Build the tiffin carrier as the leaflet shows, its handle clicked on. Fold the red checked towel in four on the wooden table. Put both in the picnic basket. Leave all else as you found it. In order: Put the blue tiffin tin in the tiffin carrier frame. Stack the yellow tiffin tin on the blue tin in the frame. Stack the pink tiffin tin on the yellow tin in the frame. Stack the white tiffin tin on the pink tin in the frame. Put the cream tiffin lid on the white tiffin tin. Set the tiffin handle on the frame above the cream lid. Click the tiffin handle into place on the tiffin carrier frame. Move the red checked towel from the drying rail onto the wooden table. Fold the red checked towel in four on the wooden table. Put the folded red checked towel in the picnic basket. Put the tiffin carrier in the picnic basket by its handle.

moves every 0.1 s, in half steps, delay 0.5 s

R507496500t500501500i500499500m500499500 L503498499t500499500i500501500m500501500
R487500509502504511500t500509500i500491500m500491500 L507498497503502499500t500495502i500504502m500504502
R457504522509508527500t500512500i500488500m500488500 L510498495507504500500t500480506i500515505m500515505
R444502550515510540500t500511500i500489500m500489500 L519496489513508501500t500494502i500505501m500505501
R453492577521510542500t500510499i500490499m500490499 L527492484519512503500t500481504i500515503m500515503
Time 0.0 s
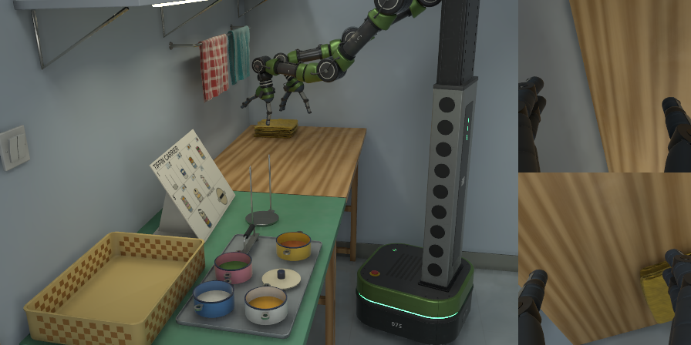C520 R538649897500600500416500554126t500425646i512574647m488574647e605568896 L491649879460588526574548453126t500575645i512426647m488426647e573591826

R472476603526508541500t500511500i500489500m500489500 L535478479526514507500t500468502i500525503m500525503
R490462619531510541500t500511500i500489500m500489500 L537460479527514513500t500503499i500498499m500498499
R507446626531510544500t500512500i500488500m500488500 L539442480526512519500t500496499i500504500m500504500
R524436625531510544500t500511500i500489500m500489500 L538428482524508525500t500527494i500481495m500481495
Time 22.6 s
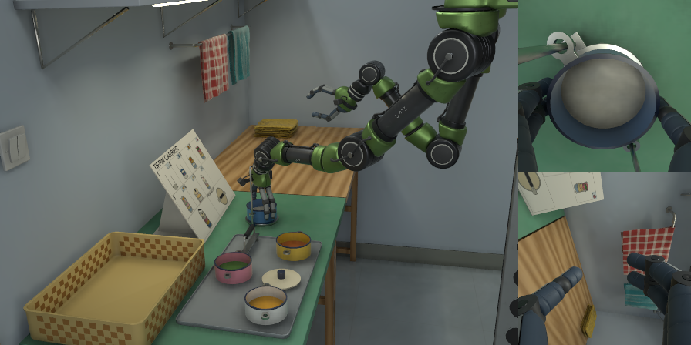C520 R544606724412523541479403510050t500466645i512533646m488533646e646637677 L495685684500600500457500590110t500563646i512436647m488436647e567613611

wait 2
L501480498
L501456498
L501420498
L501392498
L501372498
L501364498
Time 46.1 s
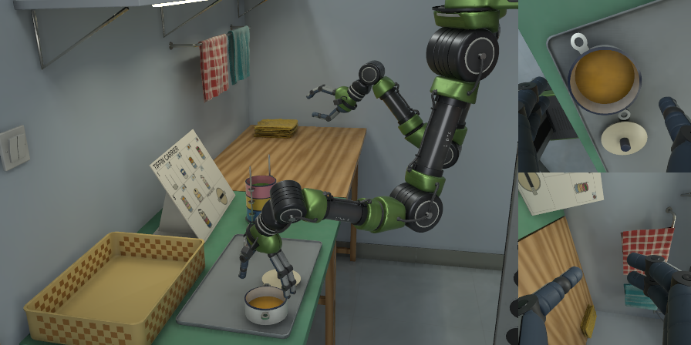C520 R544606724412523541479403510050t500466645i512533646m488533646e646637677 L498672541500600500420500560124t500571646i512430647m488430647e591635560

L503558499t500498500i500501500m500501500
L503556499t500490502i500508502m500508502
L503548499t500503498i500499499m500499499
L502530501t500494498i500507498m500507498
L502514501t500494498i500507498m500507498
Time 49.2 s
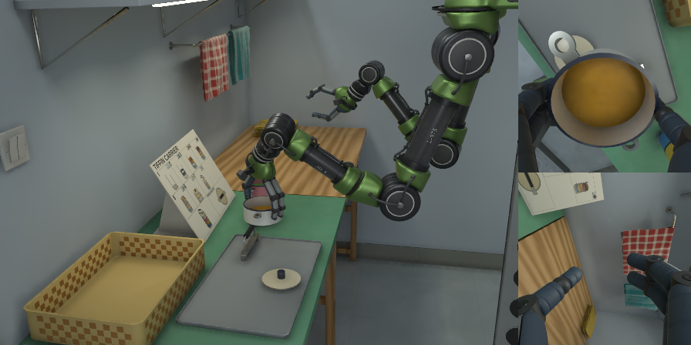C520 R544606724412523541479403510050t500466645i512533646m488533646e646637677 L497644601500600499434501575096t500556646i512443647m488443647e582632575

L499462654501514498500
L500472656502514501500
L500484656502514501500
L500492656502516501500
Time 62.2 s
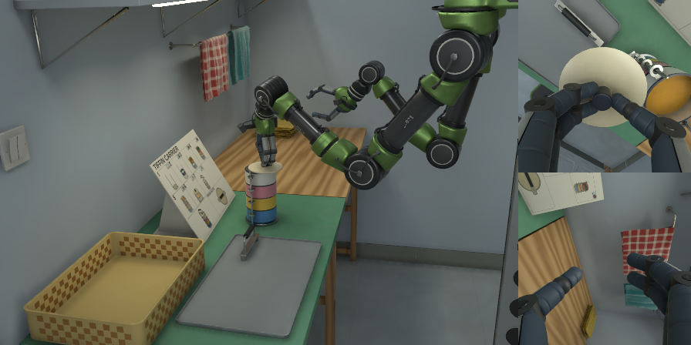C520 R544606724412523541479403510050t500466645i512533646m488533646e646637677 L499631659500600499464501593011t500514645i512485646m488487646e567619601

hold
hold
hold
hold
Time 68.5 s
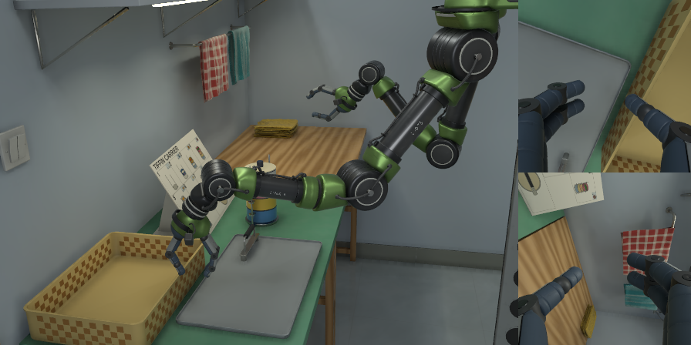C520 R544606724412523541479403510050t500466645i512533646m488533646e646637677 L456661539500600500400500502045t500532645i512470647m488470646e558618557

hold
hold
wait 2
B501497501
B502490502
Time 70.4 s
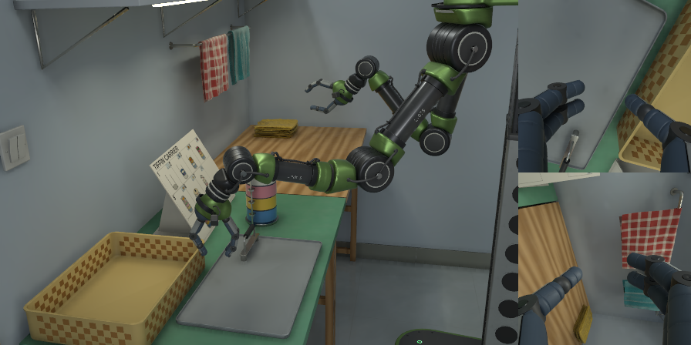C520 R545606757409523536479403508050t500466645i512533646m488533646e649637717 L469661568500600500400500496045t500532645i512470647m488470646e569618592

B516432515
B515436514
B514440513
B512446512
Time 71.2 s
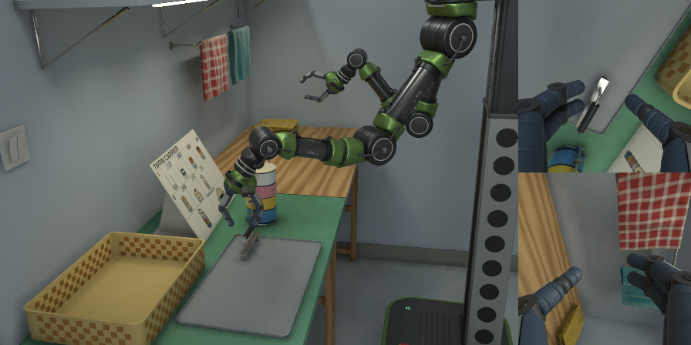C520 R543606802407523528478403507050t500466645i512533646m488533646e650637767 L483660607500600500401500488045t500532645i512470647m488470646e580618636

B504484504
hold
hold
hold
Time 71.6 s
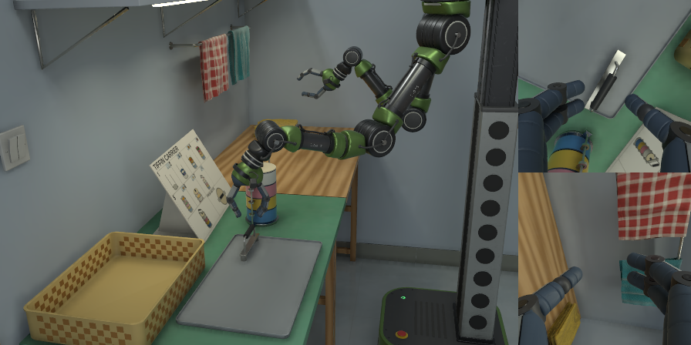C520 R541606820406523525478403506050t500466645i512533646m488533646e650637791 L488660623500600499401500485045t500532645i512470647m488470646e584618657

hold
hold
hold
L501502506500506500500t500497500i500504500m500503500
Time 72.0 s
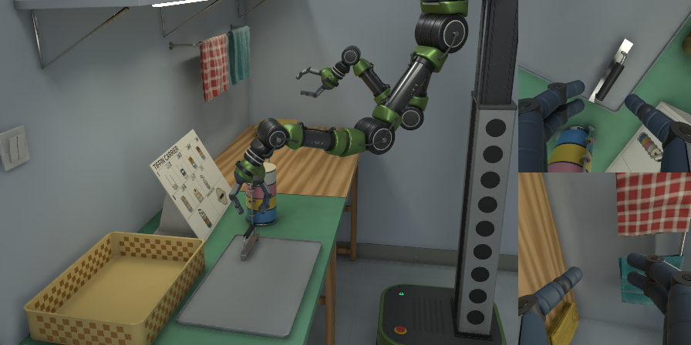C520 R541606823406523524478403506050t500466645i512533646m488533646e649637795 L488660625500600500401500484045t500532645i512470647m488470646e585618661

L500510504500514500500t500495500i500505500m500504500
L497522505500528500500i500505500m500504500
L496530507500540500500t500499500i500501500m500500501
L494538510500550500500t500496499i500504499m500503500
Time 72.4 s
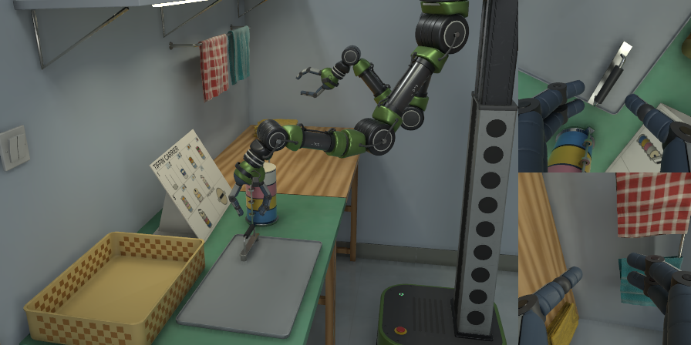C520 R541606822406523524478403506050t500466645i512533646m488533646e649637794 L488661625500600500401500484045t500532645i512470647m488470646e585618661

L492540512499550502500t500498500i500501500m500502500
L494542510499542502500t500497499i500503499m500503499
L497542508499530502500t500501501i500499500m500501500
L500540504502518501500t500500501
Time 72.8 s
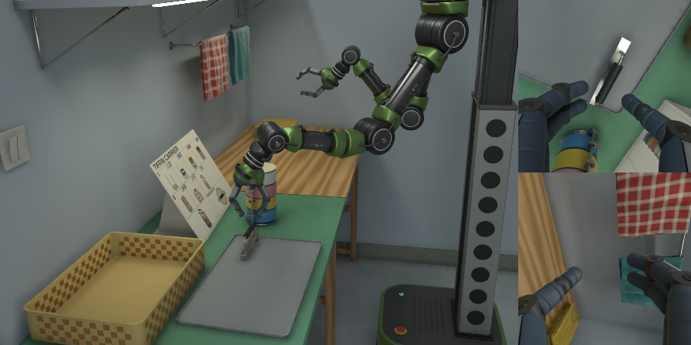C520 R541606822406523524478403506050t500466645i512533646m488533646e649637795 L488664626501600500400501497036t500527645i512474647m488473646e584617660

L501534503t500498501i500503501m500503501
L502524501t500495500m500504500
Lt500495500i500505500m500505500
Lt500495500i500506500m500506500
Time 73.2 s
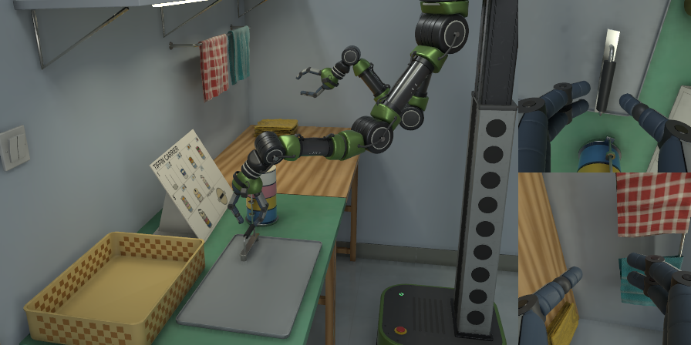C520 R541606822406523524478403506050t500466645i512533646m488533646e649637795 L486672627500600499403500523032t500525645i512476646m488476646e583615658

Lt500495500i500506500m500505500
Lt500495500i500505500m500505500
Lt500495500i500506500m500505500
Lt500495500i500506500m500505500
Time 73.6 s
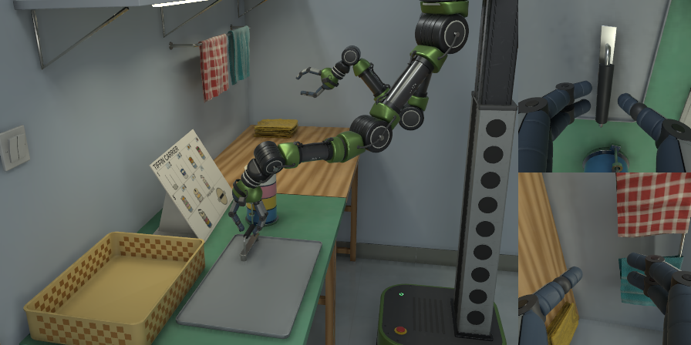C520 R541606822406523524478403506050t500466645i512533646m488533646e649637795 L486677627500600500404500527027t500523646i512478647m488478647e582615658

Lt500495500i500506500m500505500
Lt500498499i500502499m500502499
Lt500494497i500505497m500504498
Lt500490495i500508496m500507497
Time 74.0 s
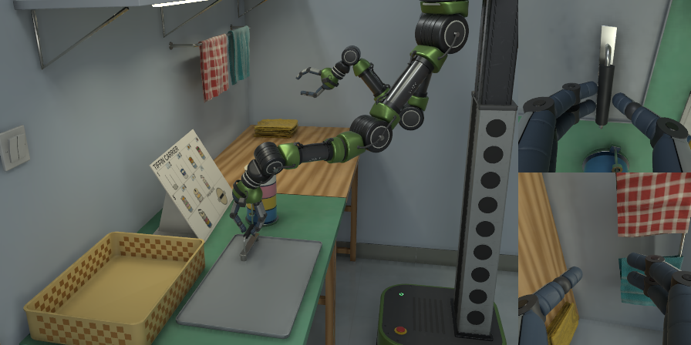C520 R541606822406523524478403506050t500466645i512533646m488533646e649637795 L486677627500600500404500527014t500516646i512485647m488485647e582615658

Lt500488495i500509496m500508497
Lm500508497
Lt500490496
hold
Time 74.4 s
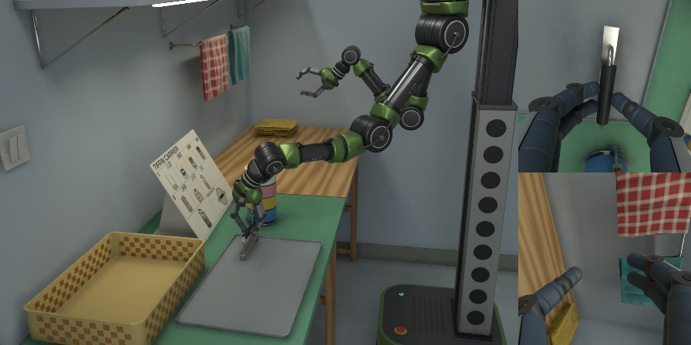C520 R541606822406523524478403506050t500466645i512533646m488533646e649637795 L486677627500600500404500527012t500515646i512487647m488486647e582615658

hold
L503480502
L503458502
L501422503
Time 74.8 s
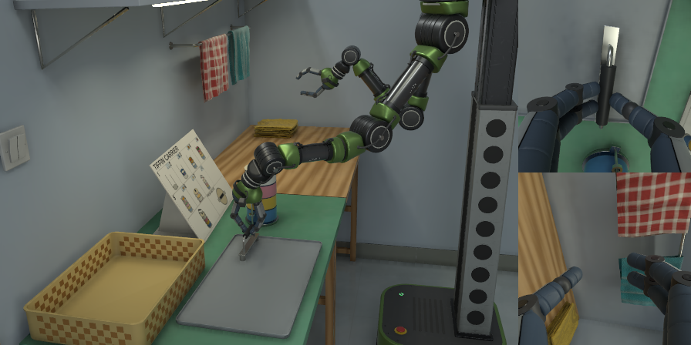C520 R541606822406523524478403506050t500466645i512533646m488533646e649637795 L486677627500600500404500527010t500514645i512487647m488486647e582615658

L502392504
L504368512500502500500
L507358523498504499500
L509354541498508499500
L511354557500512500500
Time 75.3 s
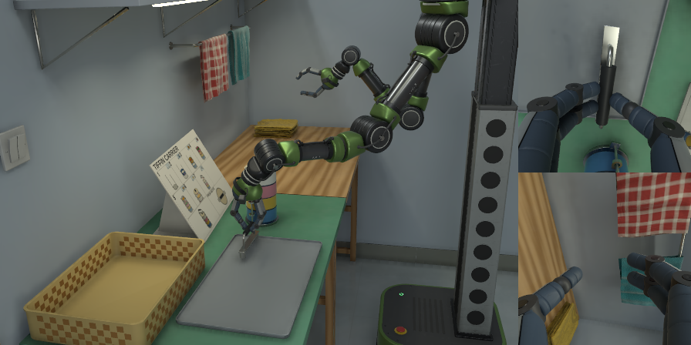C520 R541606822406523524478403506050t500466645i512533646m488533646e649637795 L486672627500600500404500527010t500514645i512487647m488486647e583615658

L513356568501514498500
L514360575501516498500
L518386597501516498500
L521420623500516500500
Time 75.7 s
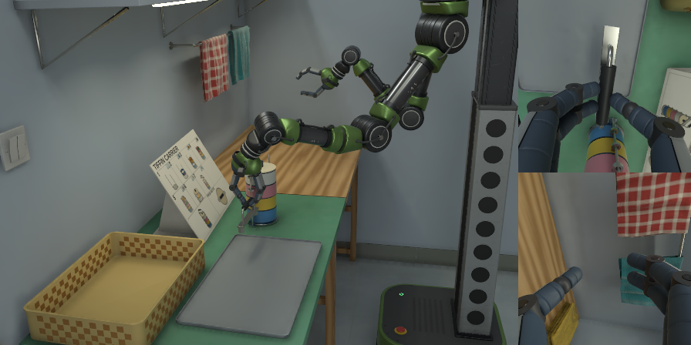C520 R541606822406523524478403506050t500466645i512533646m488533646e649637795 L486649630500600499404500529010t500514645i512487647m488486647e581614659

L526458645501514498500
L527480655501514498500
L528494653501512498500
L525498642500512500500
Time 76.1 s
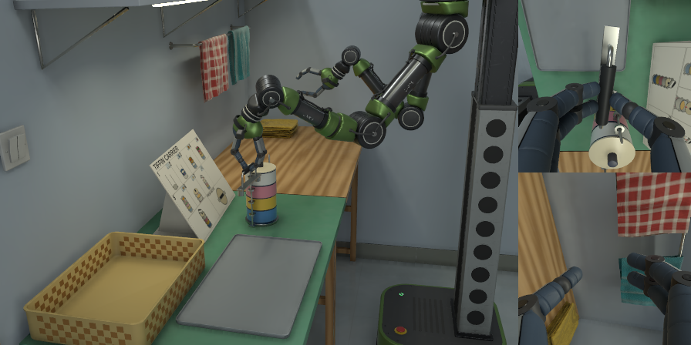C520 R541606822406523524478403506050t500466645i512533646m488533646e649637795 L488626643500600499407500537010t500514645i512487647m488486647e577611661

L521500611500508500500
L516498579500506500500
L510498544
hold
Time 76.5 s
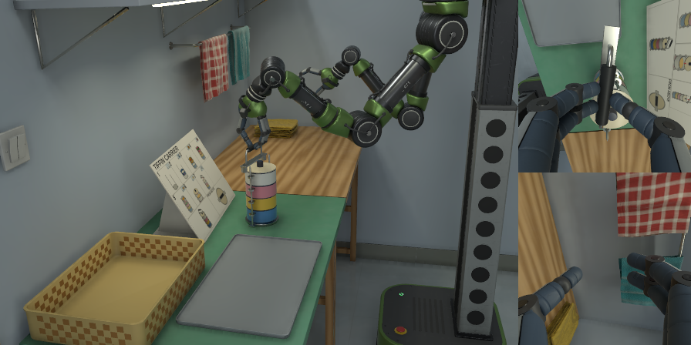C520 R541606822406523524478403506050t500466645i512533646m488533646e649637795 L492620665500600499410500544010t500514645i512487647m488486647e577614669

hold
hold
hold
hold
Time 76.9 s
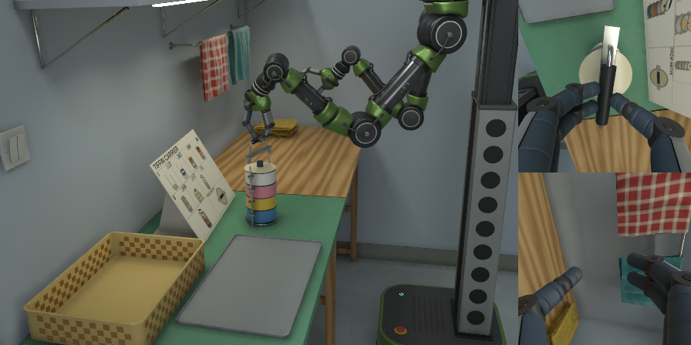C520 R541606822406523524478403506050t500466645i512533646m488533646e649637795 L495621684500600499412500548010t500514645i512487647m488486647e580617680

L503498499
L502498497
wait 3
Lm500509496
hold
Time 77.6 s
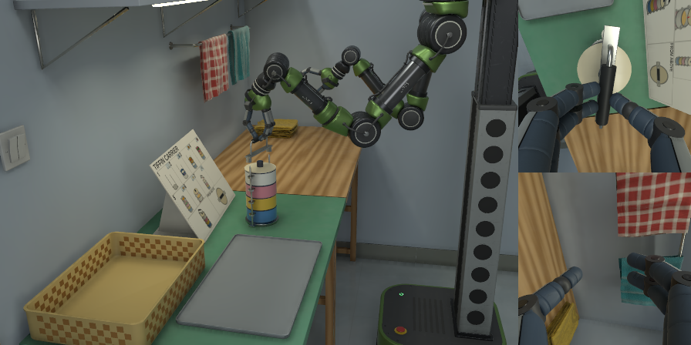C520 R541606822406523524478403506050t500466645i512533646m488533646e649637795 L496621684500600499412500548010t500514645i512487647m488486647e580617680

L503502502
L504510500501498498500
L506518502
L506520499501498498500
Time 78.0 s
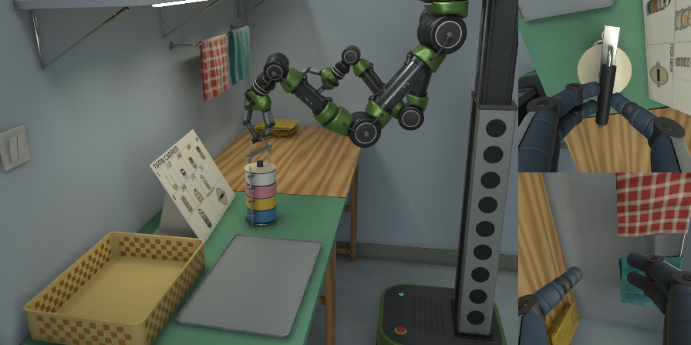C520 R541606822406523524478403506050t500466645i512533646m488533646e649637795 L495621684500600499412500548010t500514645i512487647m488487646e580617680

L504520500
L503520499
L502516501
hold
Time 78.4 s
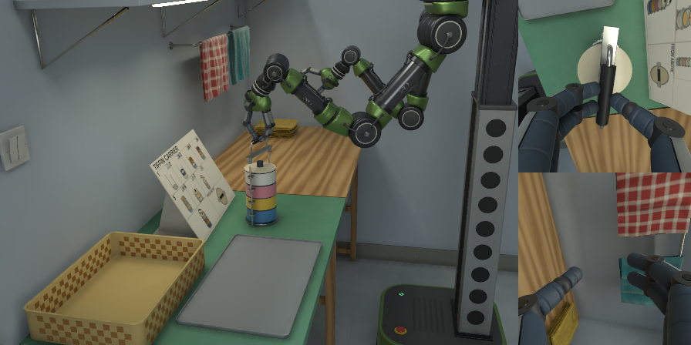C520 R541606822406523524478403506050t500466645i512533646m488533646e649637795 L496622684501600500412501548010t500514645i512487647m488487646e580618680

hold
hold
L503506499t500487494i500512495m500511495
L503514499500498500500t500476487i500521491m500520491
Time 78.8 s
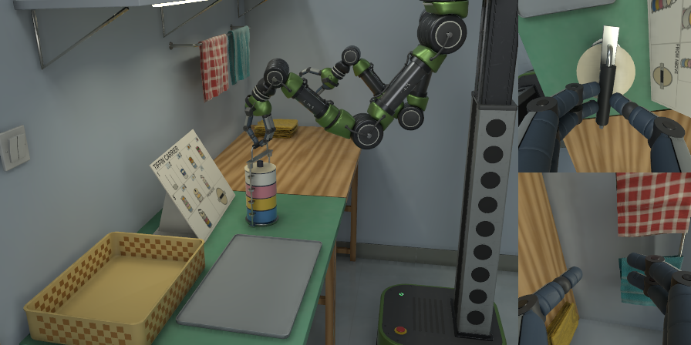C520 R541606822406523524478403506050t500466645i512533646m488533646e649637795 L496626684501600500412501547010t500514645i512487647m488487646e582619680

L503520499t500466477i500529484m500529484
L504522500498498499500t500466478i500530484
L504524500
hold
Lt500467478i500529484m500528485
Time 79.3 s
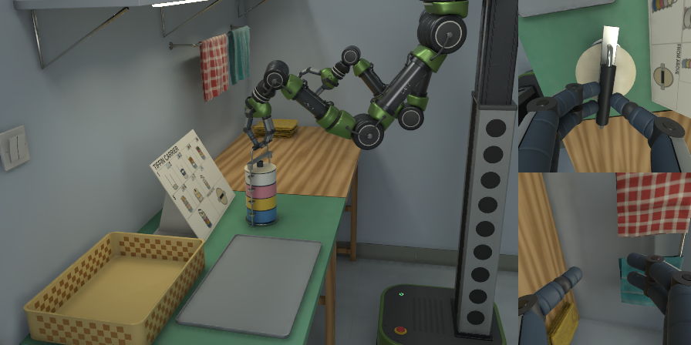C520 R541606822406523524478403506050t500466645i512533646m488533646e649637795 L496627684501600500412501547009t500514645i512487647m488487646e583619680

L503520499
L503514499
L504506498
L506498499
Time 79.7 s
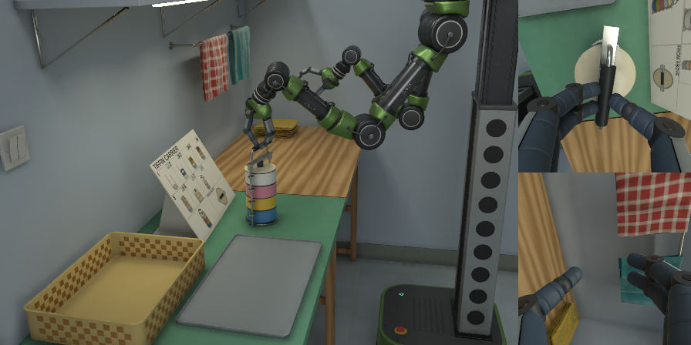C520 R541606822406523524478403506050t500466645i512533646m488533646e649637795 L496628684500600499411500546008t500512644i512488646m488487646e583620680

L506492499
L504492500
L504492500
hold
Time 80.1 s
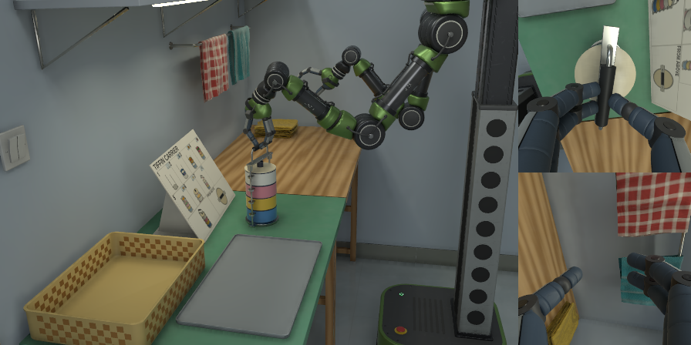C520 R541606822406523524478403506050t500466645i512533646m488533646e649637795 L496627684501600499411501546008t500512643i512488646m488487645e582619680

hold
hold
L501500498t500474485i500523489m500522490
L501502498t500491496i500508497m500508497
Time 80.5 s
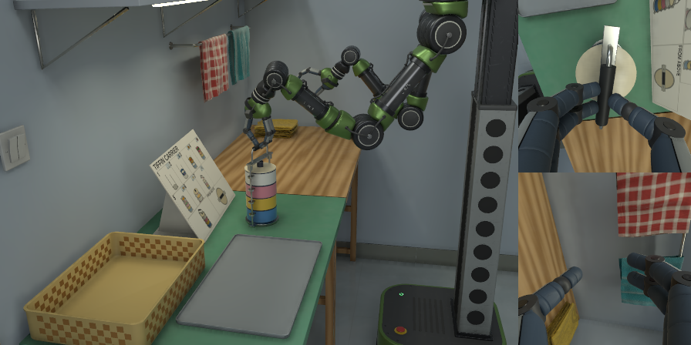C520 R540606822406523524478403506050t500466645i512533646m488533646e649637795 L496627684502600499411502546007t500512643i512488646m488487646e582619680

L501502498t500501500i500499500m500499500
Lt500502500i500498500m500498500
hold
hold
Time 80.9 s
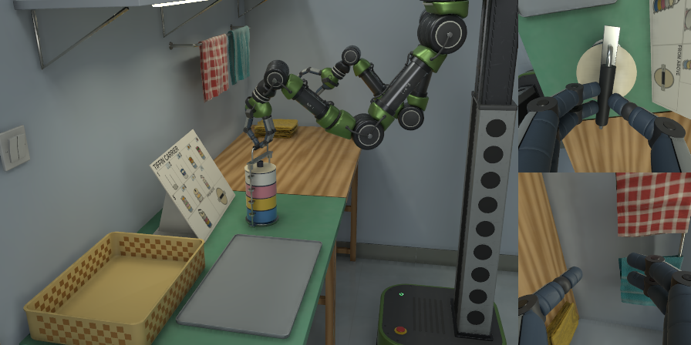C520 R541606822406523524478403506050t500466645i512533646m488533646e649637795 L496627684501600499411502546008t500512643i512488646m488487646e582619680

L502496501
L502492501t500503501i500504500m500503500
Li500505500m500504501
Li500505500
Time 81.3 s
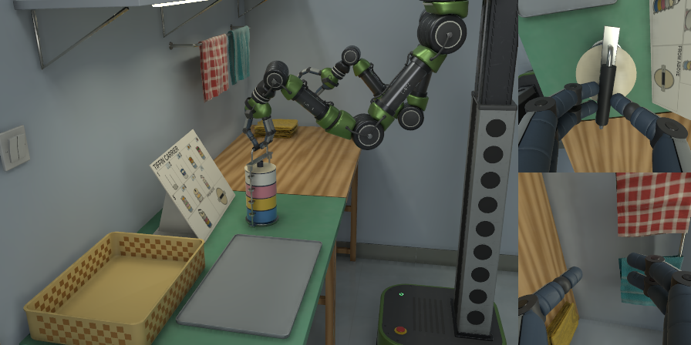C520 R541606822406523524478403506050t500466645i512533646m488533646e649637795 L496627684501600499411502546013t500515644i512485647m488485646e582619680

Lt500502501i500505500m500505500
Lt500501500i500501499m500501499
Lt500486495i500511495m500511495
Lt500473486i500521489m500521489
Lt500466479i500528484m500528484
Lt500475485i500525486m500524487
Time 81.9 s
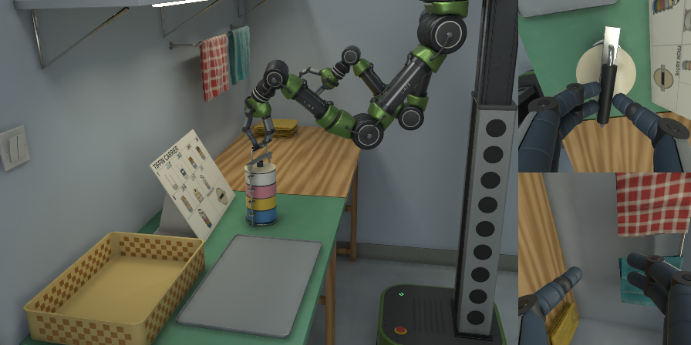C520 R541606822406523524478403506050t500466645i512533646m488533646e649637795 L496626684501600499411502546013t500518645i512488647m488488647e582619680

Lt500482490i500520490m500519490
Lt500497499i500508495m500508496
Lt500500502i500505498m500505498
Lt500512509i500491505m500490505
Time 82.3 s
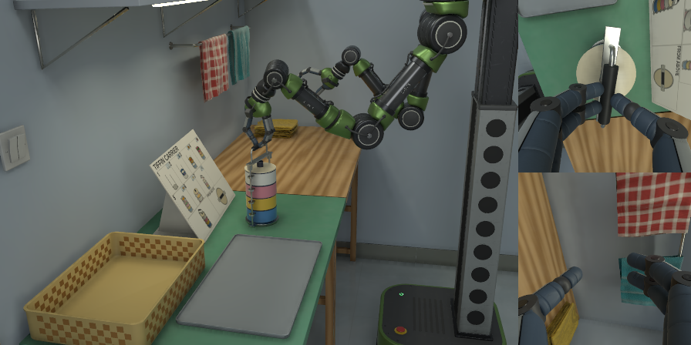C520 R541606822406523524478403506050t500466645i512533646m488533646e649637795 L496626684501600499411502546004t500512643i512491646m488491645e582619680

Lt500511509
Lt500509507
Lt500507506
Lt500504504
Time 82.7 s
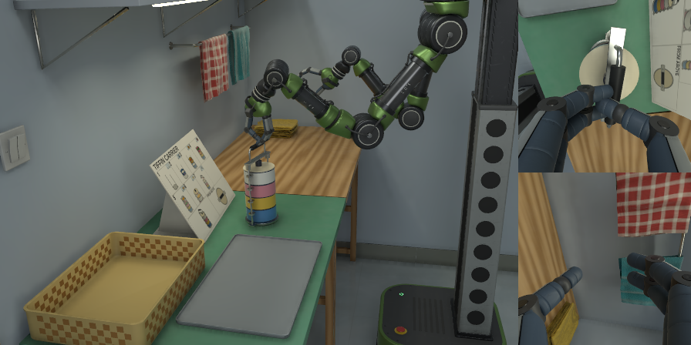C520 R541606822406523524478403506050t500466645i512533646m488533646e649637795 L496626684501600499411502546000t500500636i512500642m488500642e582619680

L500500500t500503504
Lt500500501i500508497m500507497
Lt500487492i500519491m500519491
Lt500476481i500529483m500528484
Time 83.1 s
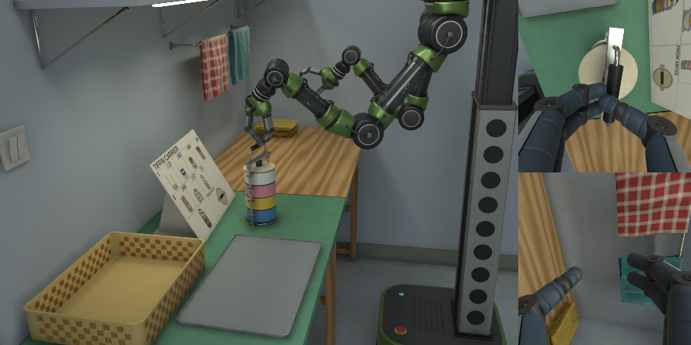C520 R541606822406523524478403506050t500466645i512533646m488533646e649637795 L496625684501600499411501546000t500503641i512492646m488491646e582619680

Lt500475480i500528483m500527484
Lt500481486i500522487m500521488
Lt500488491i500515492m500513493
Lt500493495i500510495m500508496
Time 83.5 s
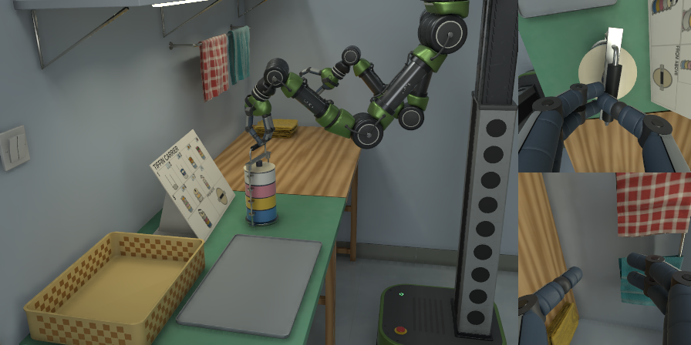C520 R541606822406523524478403506050t500466645i512533646m488533646e649637795 L496625684501600499411501546000t500500642i512493646m488492646e581619680

Lt500498499i500505498m500504499
Lt500502500i500502499m500501500
L502496501t500507502i500497501m500496501
L502492501t500519504i500486503m500485503
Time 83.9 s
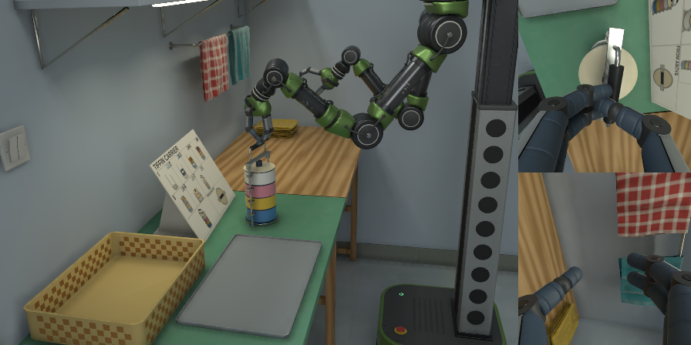C520 R541606822406523524478403506050t500466645i512533646m488533646e649637795 L496625684501600499411502546000t500496639i512499643m488499643e581619680

L503486499t500528505i500476503m500476503
L503484499t500528505i500477502m500477503
Lt500524504
L502494501t500516502i500494500m500494500
Lt500507501
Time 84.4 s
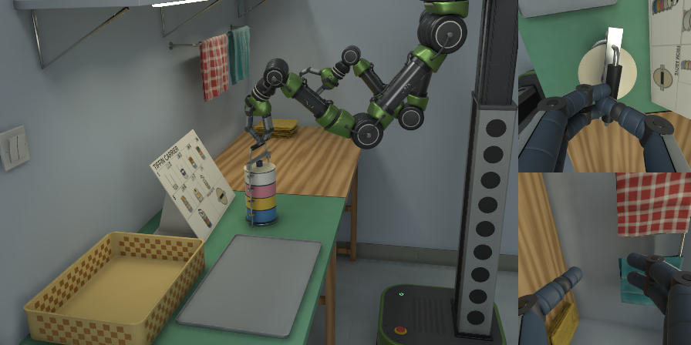C520 R541606822406523524478403506050t500466645i512533646m488533646e649637795 L496625684501600499411502546000t500500639i512497645m488497644e581618680

Lt500498500
Lt500494500m500501500
hold
Li500501499
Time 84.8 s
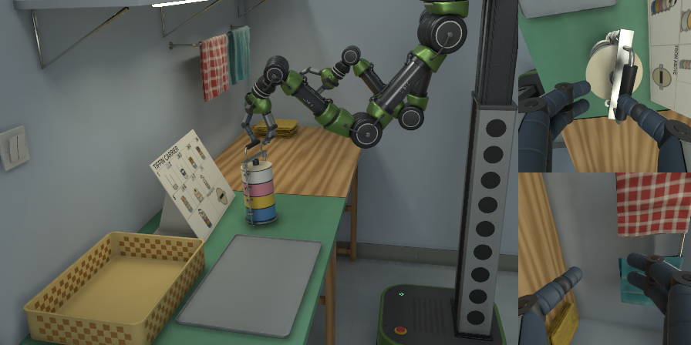C520 R541606822406523524478403506050t500466645i512533646m488533646e649637795 L496623683501600499411501546039t500530645i512473647m488473648e580618680

Lt500498500m500501499
L502504501
L501510503
L501516503
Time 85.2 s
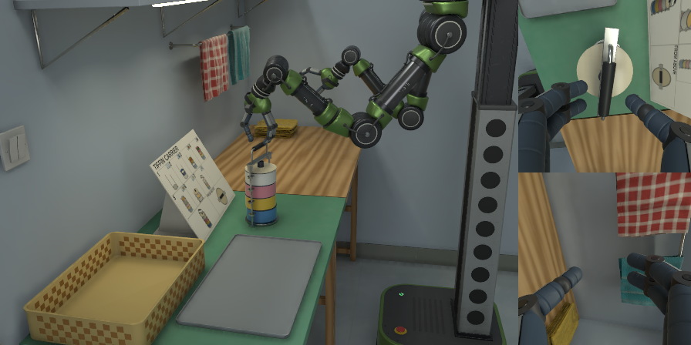C520 R541606822406523524478403506050t500466645i512533646m488533646e649637795 L496623684501600499411502546040t500530645i512473647m488473647e580618680

L499518502
L499514502
hold
L502500501
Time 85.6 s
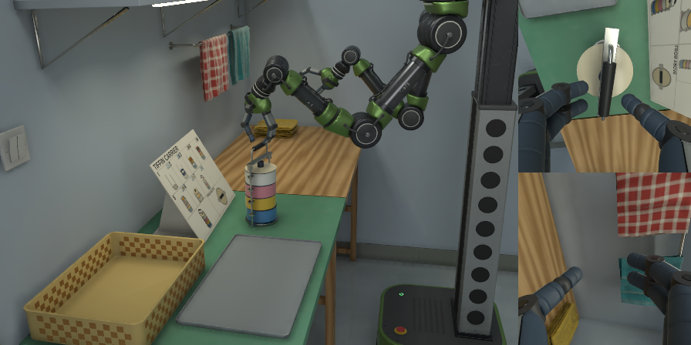C520 R541606822406523524478403506050t500466645i512533646m488533646e649637795 L496624684501600499411502546036t500527645i512474646m488474646e581618680

hold
hold
L503500499t500495500i500505500m500505500
L504500498502502501500
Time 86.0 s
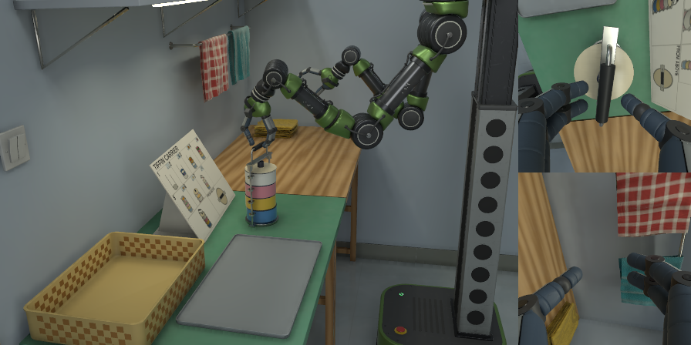C520 R541606822406523524478403506050t500466645i512533646m488533646e649637795 L495626684502600499411502546036t500527645i512474646m488474646e582619680

hold
Lt500495500i500505500m500505500
Lt500495500i500505500m500504500
Li500505500m500504500
Lt500495500i500505500m500505500
Lt500495500i500505500
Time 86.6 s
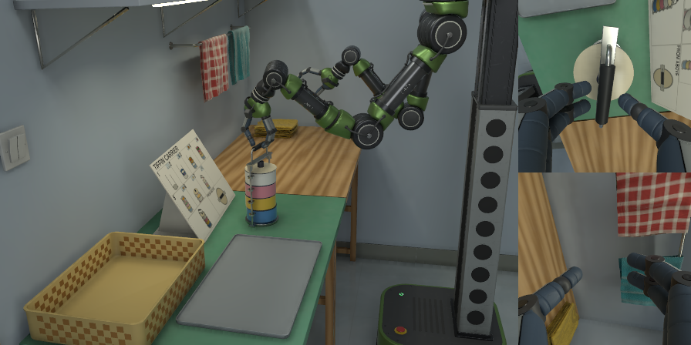C520 R541606822406523524478403506050t500466645i512533646m488533646e649637795 L495627684501600500412501547027t500523645i512478646m488478646e582619680

Li500505500m500505500
Lt500495500i500505500m500505500
Lt500501500i500501500m500505500
Lt500498499i500502499m500501499
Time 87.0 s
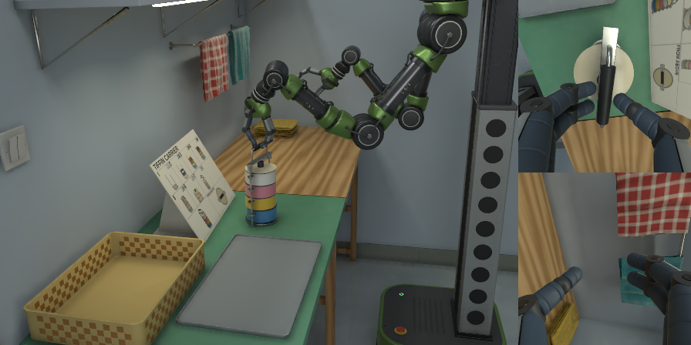C520 R541606822406523524478403506050t500466645i512533646m488533646e649637795 L495627684501600500412501547017t500518645i512483646m488483646e582619680

L502500501t500493497i500506498m500504498
Lt500487495i500509497m500507497
Lt500487494i500510496m500509496
Lt500488495
L503500502i500510496
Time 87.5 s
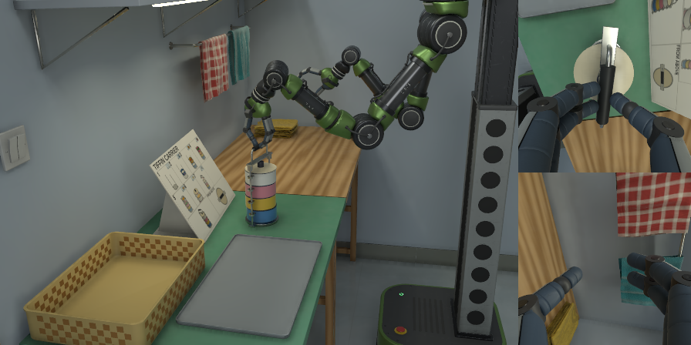C520 R541606822406523524478403506050t500466645i512533646m488533646e649637795 L495626684501600500412501547011t500515646i512487647m488487647e582619680

Lt500493497i500507497m500506498
Lt500496499i500504498m500503499
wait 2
L503512499i500505499
L503524499
L503536499498498499500
L503544499
L503544499t500494498m500505499
hold
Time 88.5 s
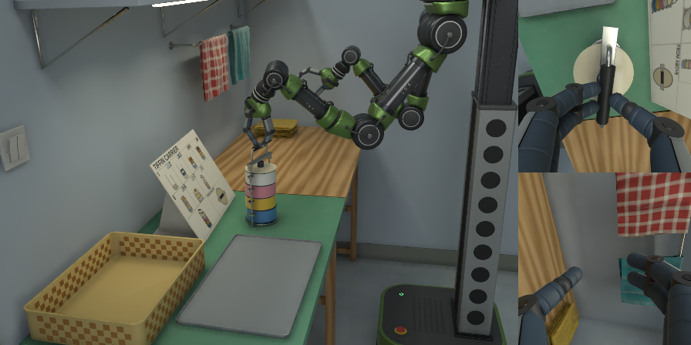C520 R541606822406523524478403506050t500466645i512533646m488533646e649637795 L495627684501600500412501547009t500513645i512487646m488487646e582619680

Lt500495498i500504498m500504499
Lt500496499i500504499m500504499
L506492499t500501503i500502502m500502502
L504492500t500504503i500501502m500501502
